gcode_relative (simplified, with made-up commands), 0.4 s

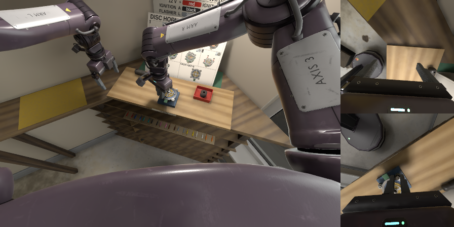R 531 5 79, 0 0 -100, 76 65 0, 15. L 625 248 114, 0 0 -100, 92 -40 0, 110. Base. Camera 125 -4 590, 50 -5 -86, -9 -100 0

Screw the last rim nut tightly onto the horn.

T1 G91 G1 X0.0 Y0.4 Z-0.1 A0.0 B0.0 C2.5 S0.0
